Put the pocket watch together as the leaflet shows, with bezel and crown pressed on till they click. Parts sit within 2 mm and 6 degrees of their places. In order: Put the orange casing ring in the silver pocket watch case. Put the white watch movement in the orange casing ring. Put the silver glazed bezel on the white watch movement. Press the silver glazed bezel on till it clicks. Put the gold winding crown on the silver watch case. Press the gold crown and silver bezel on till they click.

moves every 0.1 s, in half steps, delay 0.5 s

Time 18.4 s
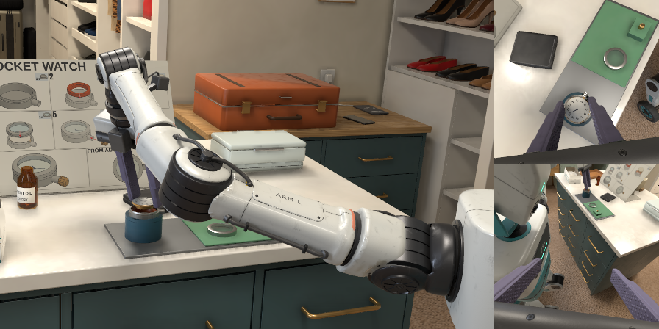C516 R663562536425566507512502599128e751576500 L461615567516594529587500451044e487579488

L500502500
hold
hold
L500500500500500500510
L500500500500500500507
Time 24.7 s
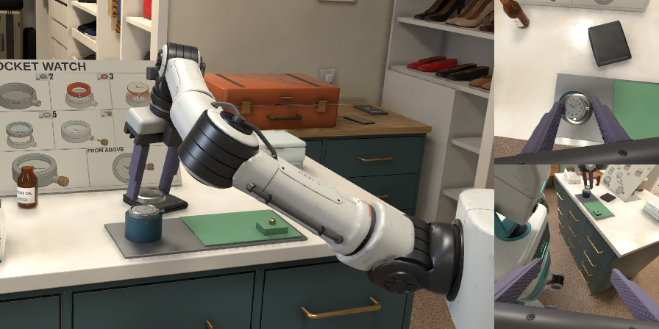C516 R663562536425566507512502599128e751576500 L460612567480594526579499561055e494564479

L500502500
L500506500
L500508500
L500508500
L500506500
L500504500
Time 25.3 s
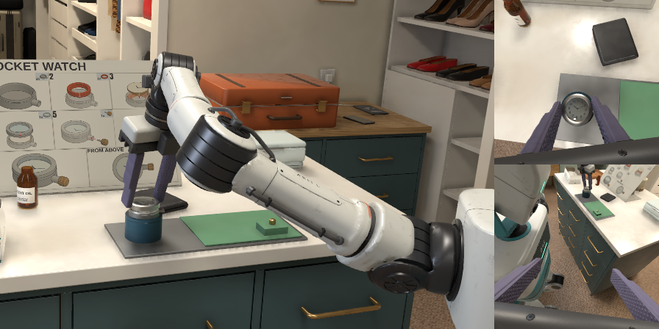C516 R663562536425566507512502599128e751576500 L459615566479594526579500561055e494565478

hold
L500504500
hold
hold
L500504500500500500510
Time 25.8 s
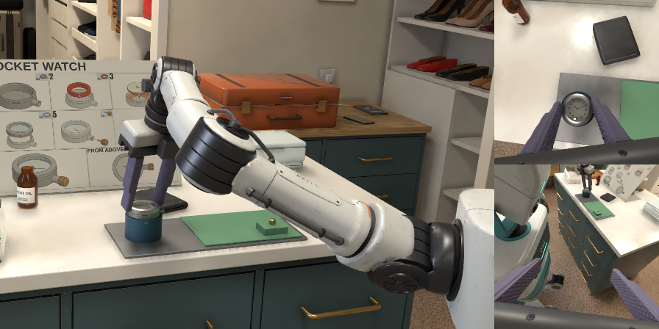C516 R663562536425566507512502599128e751576500 L458617566479594527579500561055e493565477

L500504500500500500509
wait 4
L500494500
L500486500
L499482503
L497484503
L497492503
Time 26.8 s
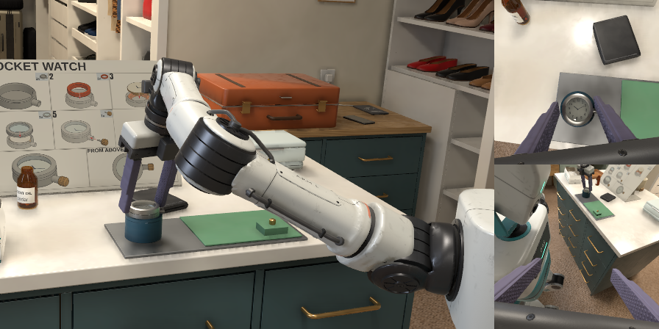C516 R663562536425566507512502599128e751576500 L458617566479594527579500561064e493565477

hold
hold
L500500500500500500475
hold
hold
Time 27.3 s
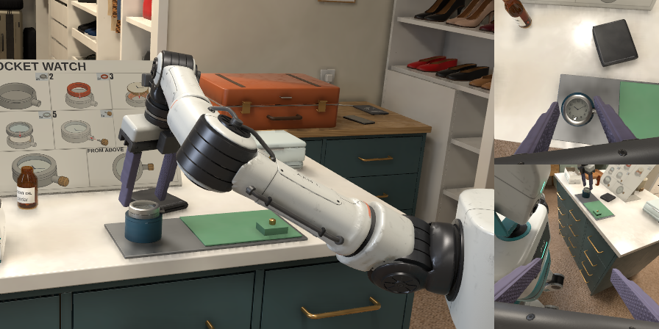C516 R663562536425566507512502599128e751576500 L458614567479594527579500561064e494565478

hold
hold
hold
hold
L500506500
L500514500
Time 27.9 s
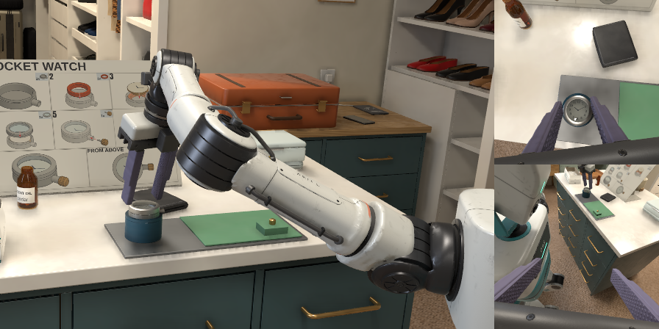C516 R663562536425566507512502599128e751576500 L458614567479594527579500561041e494565478

L500520500
L500524500
L500534500
L500540500
L500542500
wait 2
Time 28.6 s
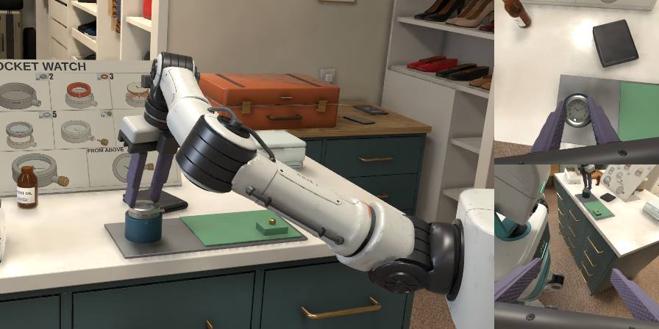C516 R664562536425566507512502599128e751576500 L458615567479594527579500561039e493565478

L500528500
L500516500
L500500500
L503486501497500497491
L515468505498494494500
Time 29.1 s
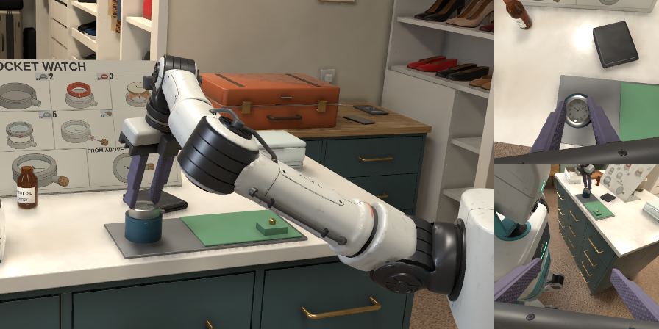C516 R664563535425566507512502599128e751576500 L458615567478593529579500562039e494565477

L531458507498486490500
L552472511495474478500
L571490514491462467500
L580502517489454463500
L585504517490452461500
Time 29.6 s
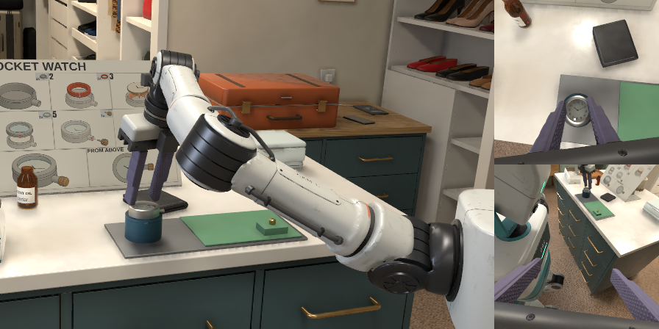C516 R663562536425566507512502599128e751576500 L459613567480594526579500562039e494565478

L585502517492452460500
L583502518490452461500
L583502518490452461500
L583502518490452461500
L583502518490452461500
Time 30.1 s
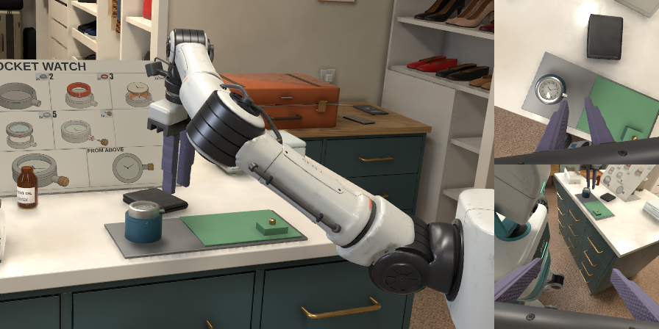C516 R663562536425566507512502599128e751576500 L476609571498599516553488584030e496559488

L582504521490452461500
L581506519492452460500
L577510518492456460500
L564522515493464468500
L548536513494474479500
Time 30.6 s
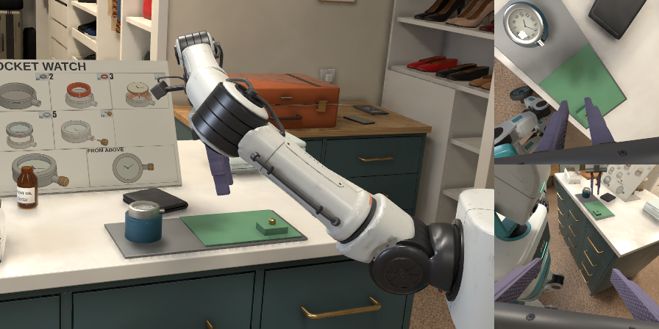C516 R663562536425566507512502599128e751576500 L498609575528595513505485599030e497557494

L529540508497486488500
L512538504
L503522501
hold
L499500498
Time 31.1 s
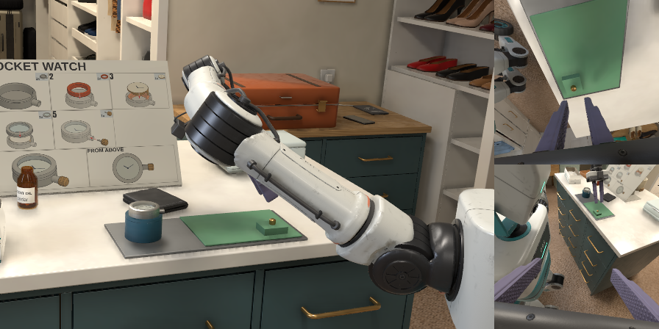C516 R663562536425566507512502599128e751576500 L518613580551584521464498593030e495560492

hold
L500504500
L500518500
L502532499
L503530501
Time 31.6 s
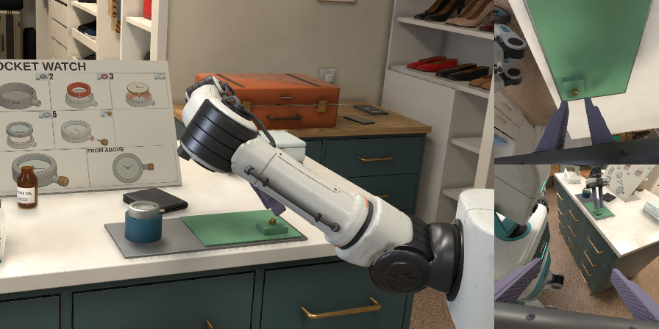C516 R663562536425566507512502599128e751576500 L521619581553582523460500592030e494562491

L503520501
L500510500
hold
hold
L500504500498500501470
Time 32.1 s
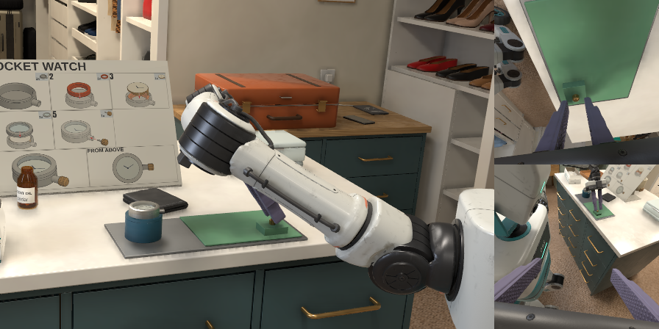C516 R663562536425566507512502599128e751576500 L521624581553582523460500592030e493563491

hold
hold
hold
hold
hold
hold
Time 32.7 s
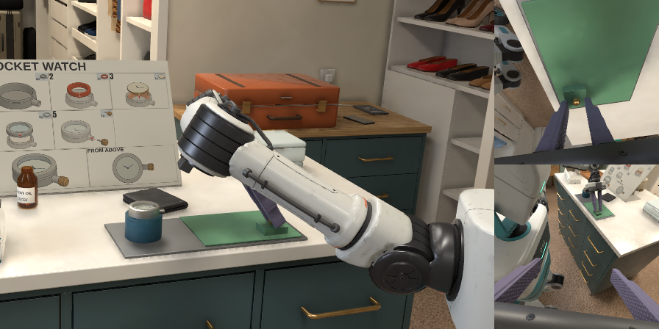C516 R663562536425566507512502599128e751576500 L522625581553582523460500592030e493564491

hold
L500486500
L497468499499500503500
L493458499493500516500
L488460498487500531500
L471474497481500542500
L453488496478500548500e553440541
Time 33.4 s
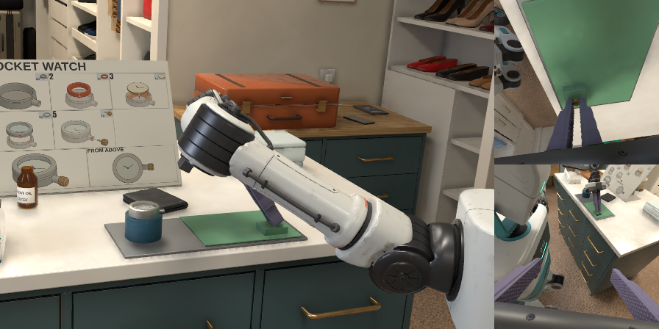C516 R663562536425566507512502599128e751576500 L521625581552582523460500592011e493564491

L443500493477500550500e539464542
L441508492478500552500e524484542
L439512493479500554500e514494544
L439512493478500552500e511500547
L439512493478500552500e510506550
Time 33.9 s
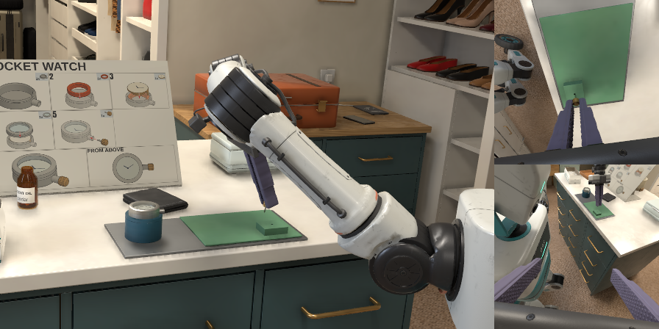C516 R664562536425566507512502599128e751576500 L517617580530595513460501592011e501552496

L438512491476500553500e510510550
L437510489476500553500e512510551
L439510488478500552500e520506550
L441508487478502552500e523504547
L445504486479502550500e516510545
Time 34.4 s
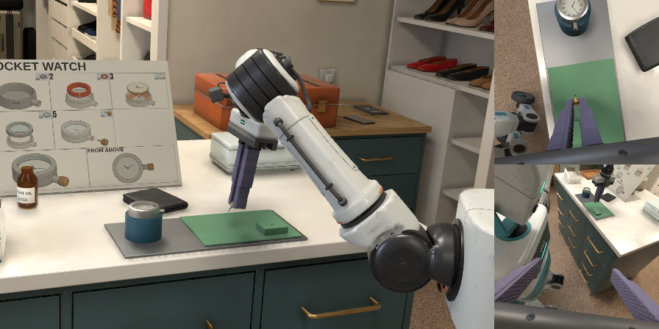C516 R663562536425566507512502599128e751576500 L500619578482598492460500592011e508547508

L453504485482500542500e513510538
L460502486487500531500
L469502487492500518500
L476502488497500508500
L484502493
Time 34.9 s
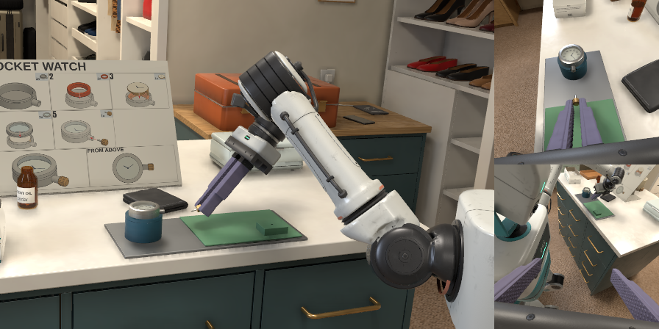C516 R663562536425566507512502599128e751576500 L484621575438574473460500592011e512549521

hold
hold
L502500499
L499500498
L497500497
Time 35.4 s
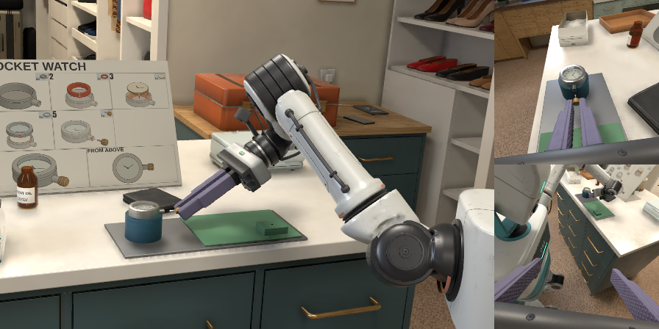C516 R663562536425566507512502599128e751576500 L475622572425557467460500592011e514551527

L494500496500498500500
L491498495
L491498493
L489500494
L490500496
L490500496
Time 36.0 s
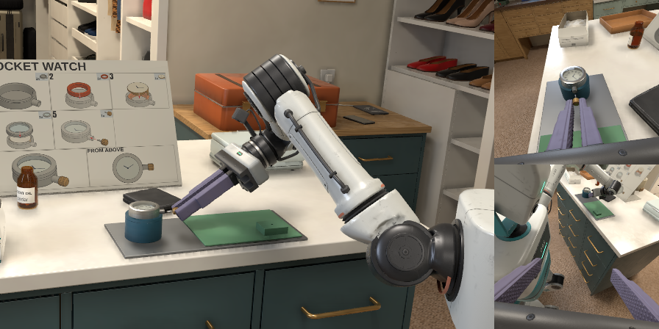C516 R663562536425566507512502599128e751576500 L474622571425557467460500592011e513551526

L490500497
L495500498
L497500497
hold
hold
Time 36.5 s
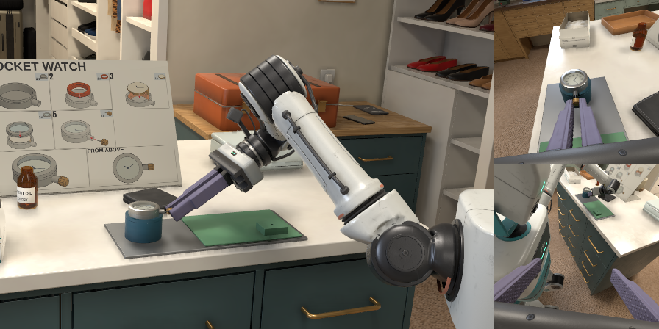C516 R663562536425566507512502599128e751576500 L471622570425557467459500591011e512551525

hold
hold
hold
L497500499
hold
hold
L497500499500500500515
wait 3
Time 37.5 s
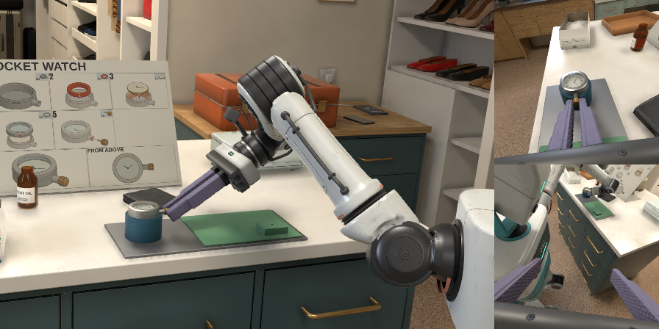C516 R663562536425566507512502599128e751576500 L470622569425557467459500591011e512551524

L503498501
L508488503498504496500
L510478504497510493540
L510476503494522485540
L505478502491534478540
L501480502488542470500
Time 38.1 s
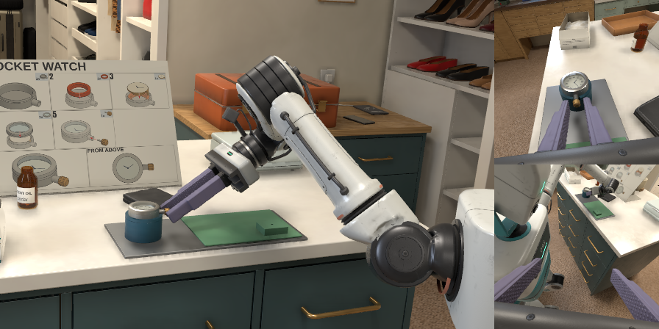C516 R663562536425566507512502599128e751576500 L470622569425557467459500591026e511551524

L500478500486546467500
L499476498486548467500
L497476499486550467500
L495478498485550467500
L490482496485550467500
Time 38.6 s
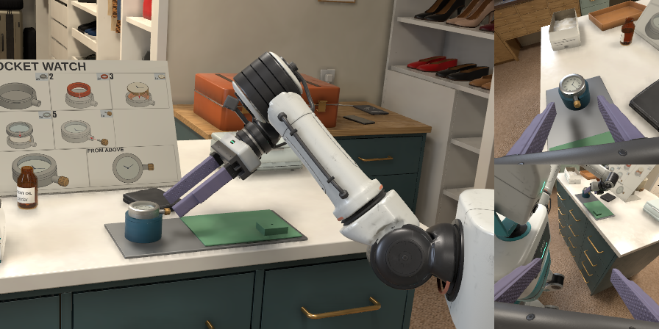C516 R663562536425566507512502599128e751576500 L472617570427564476475508596087e509549516

L484488493485550467500
L479494491485550467500
L477500492485550467500
L479504491485550467500
L479506491486548467500
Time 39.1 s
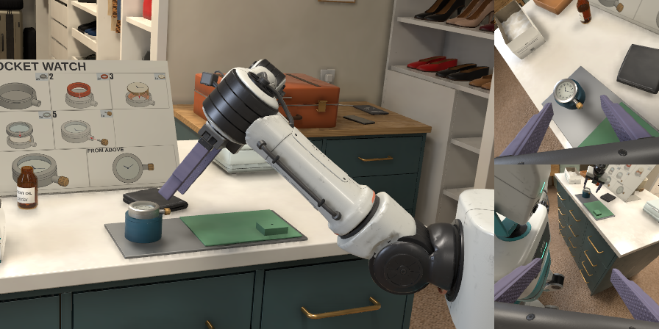C516 R663562536425566507512502599128e751576500 L471611570444583496524520595088e500554497

L481508490487546469500e497506525
L484512493488542475500
L490512496490534480500
L495520498493520488500e501502519
L497524499498508494500e503496503
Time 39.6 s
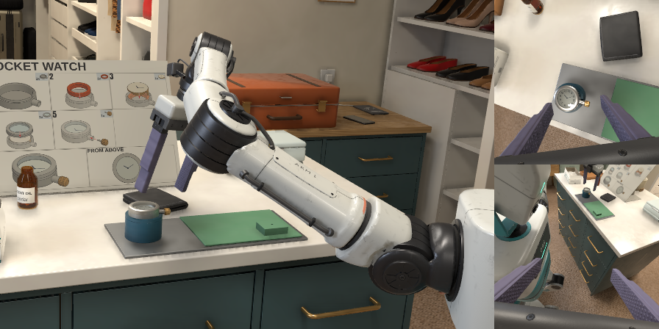C516 R663562536425566507512502599128e751576500 L466609567474596504570516569088e493564493

L497516499e503496497
hold
hold
hold
L500514500501502502500
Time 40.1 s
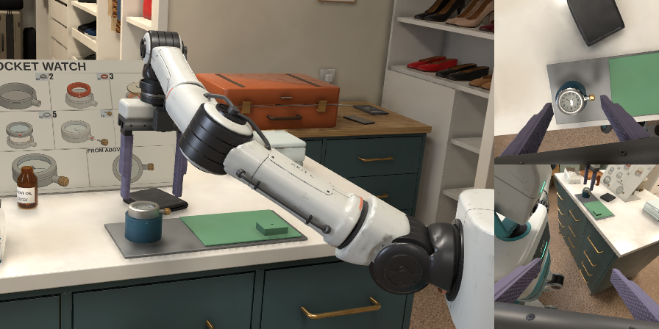C516 R663562536425566507512502599128e751576500 L463613566497600499591503541088e493565500

L500528500
L500528500500502500500
L500520500
hold
hold
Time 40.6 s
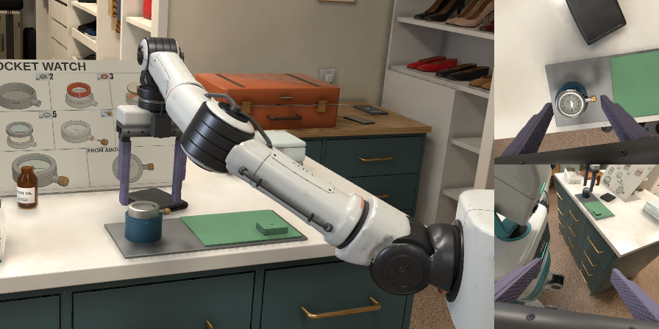C516 R663562536425566507512502599128e751576500 L462615566497600499592503540088e493565499

L500500500
L500500500500500500488
hold
hold
hold
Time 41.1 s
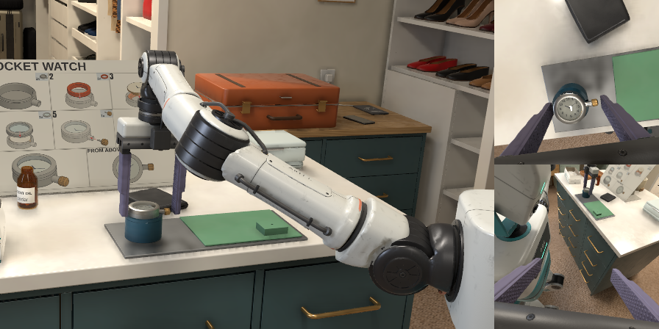C516 R663562536425566507512502599128e751576500 L462620566497600499592503539088e491568498

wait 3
L500500500499500498500
L500500500501500497500
L500498500501500497500
L500500500501500497500
hold
L500500500500500500460
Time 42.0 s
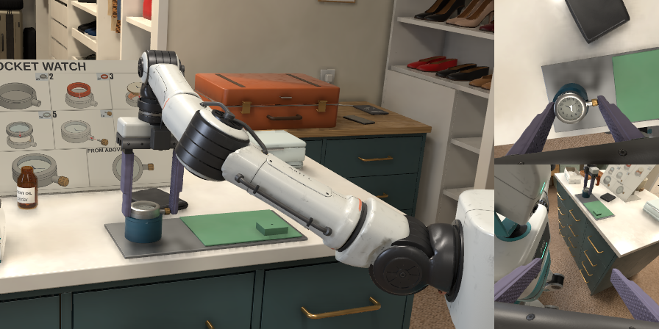C516 R663562536425566507512502599128e751576500 L462620566497600499592503539077e491568498

L497500499500500500460
L495500498500500500460
L492500497
L492500497
hold
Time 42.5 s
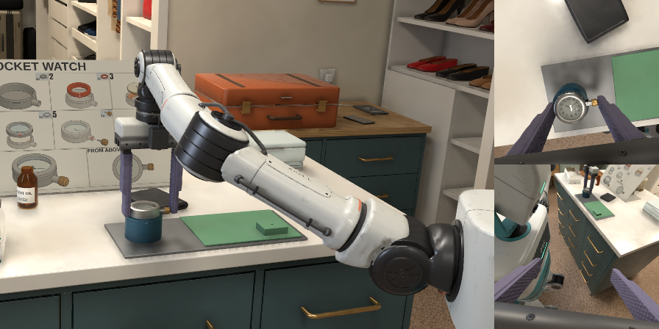C516 R663562536425566507512502599128e751576500 L462620566499600500592501539077e491568498

hold
hold
hold
hold
hold
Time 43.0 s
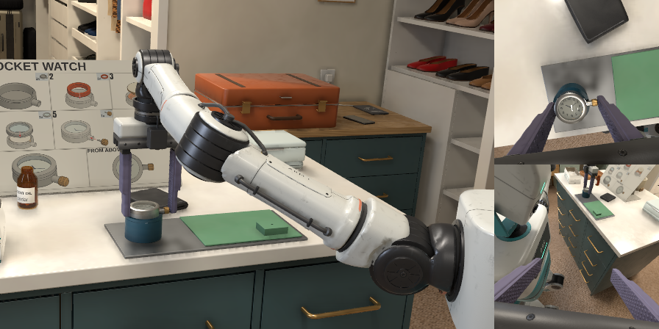C516 R664562536425566507512502599128e751576500 L462620566500600500592500539076e491568498

hold
L497502499
L500502500498500505510
L503502501
hold
hold
L500500500
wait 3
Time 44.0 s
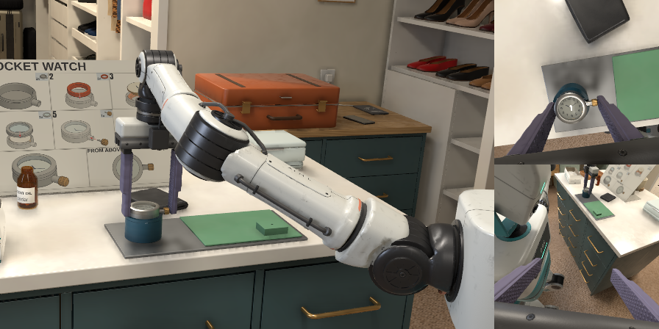C516 R663562536425566507512502599128e751576500 L462620566498600499592502539076e491568498

L500500500499500503500
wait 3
L500482500500500500503
L500458500501500502500
L501436497508500510500
L501422493516500517500
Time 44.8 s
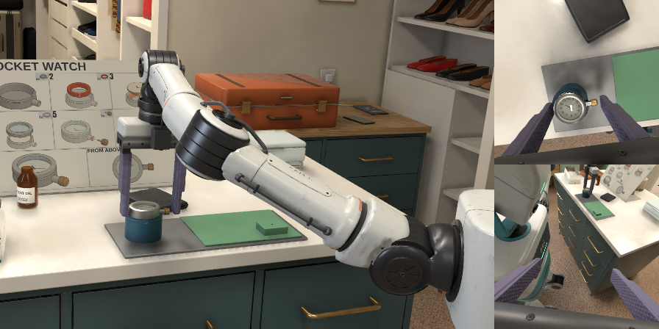C516 R663562536425566507512502599128e751576500 L462620566497600499592503539086e492567498

L503416486521500524500
L506420483524500527500
L506438483521500524500
L503456486516500517500
L502478495
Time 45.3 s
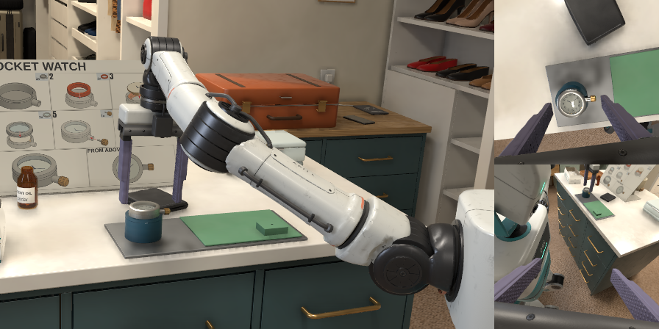C516 R663562536425566507512502599128e751576500 L462612566494600501592505539089e493564497

L502494499501500502500
hold
L500500500
hold
hold
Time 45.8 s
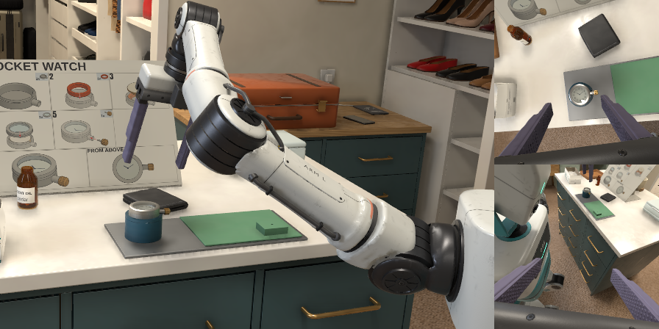C516 R663562536425566507512502599128e751576500 L463594562473594520590517541089e496559481

hold
hold
hold
hold
hold
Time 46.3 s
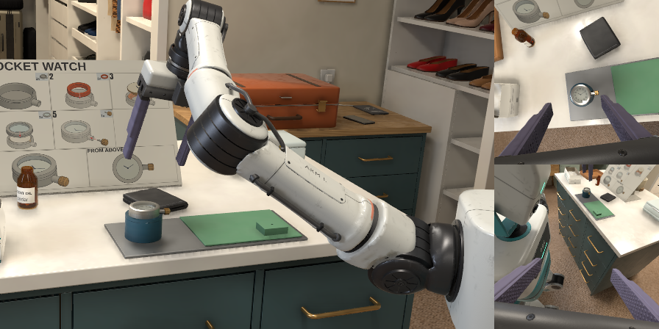C516 R663562536425566507512502599128e751576500 L464593561472594520589518541089e497559480

hold
hold
hold
hold
hold
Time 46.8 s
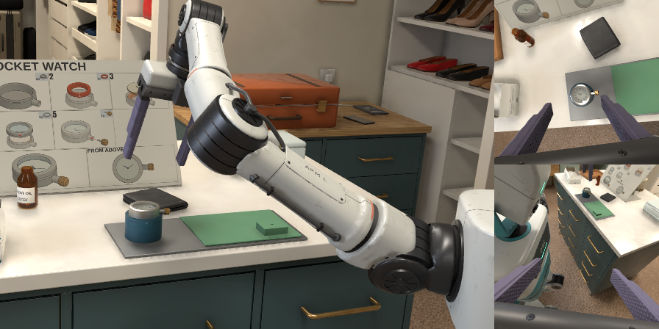C516 R663562536425566507512502599128e751576500 L464593561472594520589518541089e497559480

hold
hold
hold
hold
hold
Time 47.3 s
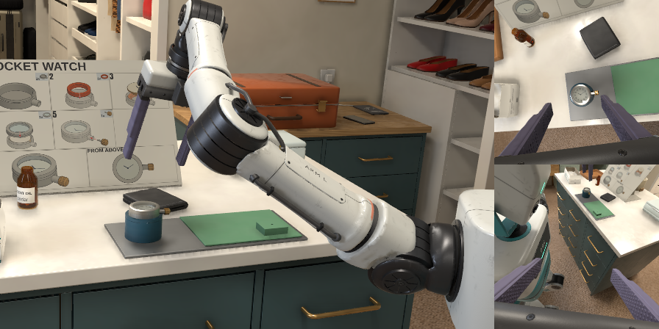C516 R663562536425566507512502599128e751576500 L464593561472594520589518541089e497559480

done
